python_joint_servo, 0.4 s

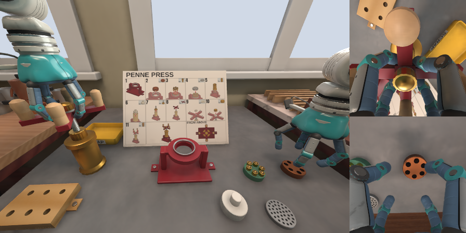R joints 70 73 -91 114 -99 64 12, 395 -331 74, 0 -1 -100, -70 -71 1, 68, tips 0 -40 123, 41 0 123, 0 40 123, -40 0 123. L joints 75 66 -73 113 -90 83 140, 423 257 181, 0 -1 -100, 22 97 -1, 29, tips 0 19 122, 23 0 122, 0 -23 122, -19 0 122. Torso joints 446. Base. Head 0 28. Camera 168 0 307, 88 0 -47, 0 -100 0
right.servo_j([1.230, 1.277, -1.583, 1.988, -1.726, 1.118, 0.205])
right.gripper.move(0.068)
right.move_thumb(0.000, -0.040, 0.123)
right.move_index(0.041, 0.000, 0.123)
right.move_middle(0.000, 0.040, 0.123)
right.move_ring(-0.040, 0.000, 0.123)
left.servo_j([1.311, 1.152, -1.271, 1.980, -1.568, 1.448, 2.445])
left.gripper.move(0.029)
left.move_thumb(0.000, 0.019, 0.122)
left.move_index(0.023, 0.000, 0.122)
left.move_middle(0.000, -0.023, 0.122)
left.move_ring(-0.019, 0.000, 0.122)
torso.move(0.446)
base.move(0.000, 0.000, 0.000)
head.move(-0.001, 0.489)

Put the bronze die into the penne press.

right.servo_j([1.247, 1.301, -1.616, 1.982, -1.711, 1.094, 0.174])
right.move_thumb(0.000, -0.040, 0.122)
right.move_middle(0.000, 0.041, 0.123)
right.move_ring(-0.041, 0.000, 0.123)
left.servo_j([1.315, 1.154, -1.267, 1.982, -1.563, 1.452, 2.445])
left.gripper.move(0.014)
left.move_thumb(0.002, -0.008, 0.104)
left.move_index(-0.024, -0.005, 0.072)
left.move_middle(0.005, 0.024, 0.072)
left.move_ring(0.018, -0.008, 0.093)
